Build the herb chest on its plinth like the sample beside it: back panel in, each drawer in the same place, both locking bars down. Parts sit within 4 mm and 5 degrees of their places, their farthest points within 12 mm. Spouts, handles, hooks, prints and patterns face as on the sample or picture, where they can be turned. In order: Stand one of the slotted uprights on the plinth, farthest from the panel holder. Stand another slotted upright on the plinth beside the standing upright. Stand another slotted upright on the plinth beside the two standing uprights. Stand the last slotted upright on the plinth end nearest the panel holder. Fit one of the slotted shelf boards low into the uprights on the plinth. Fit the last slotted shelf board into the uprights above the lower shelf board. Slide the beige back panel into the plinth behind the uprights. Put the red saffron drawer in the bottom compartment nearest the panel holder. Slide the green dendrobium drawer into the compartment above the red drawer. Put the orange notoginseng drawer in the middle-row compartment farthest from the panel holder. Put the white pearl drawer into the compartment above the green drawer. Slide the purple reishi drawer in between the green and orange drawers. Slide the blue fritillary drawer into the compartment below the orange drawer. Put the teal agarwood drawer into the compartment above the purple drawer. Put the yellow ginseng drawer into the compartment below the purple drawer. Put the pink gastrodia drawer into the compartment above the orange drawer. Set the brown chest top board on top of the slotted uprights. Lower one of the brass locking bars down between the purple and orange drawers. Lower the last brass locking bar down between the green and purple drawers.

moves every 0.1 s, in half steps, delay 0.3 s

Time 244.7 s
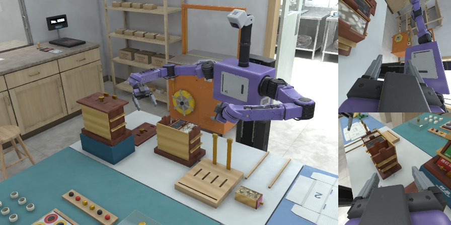C527 R468697667538551423410500456094e499677775 L563686623481541589545423545066e657663583

L593520388467526484500
L591524385463524490500
L586526383461522493500
L579532380459522499500e514478506
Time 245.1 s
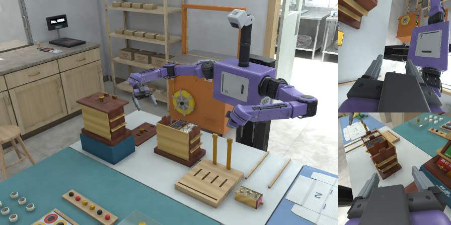C527 R468697667538551423410500456094e500677775 L580688604501556583541424550066e660660584

L569540376459520503500e513478507
L556552374459516508500e511492503
L542560372459512512500
L528568373461510516500
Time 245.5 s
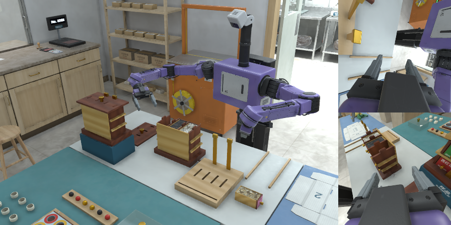C527 R468697667538551423410500456094e500677775 L595692584513572568545434561066e663656585

L518574374463508519500
L505580376466506522500
L495584378467502524500
L487586380468502526500
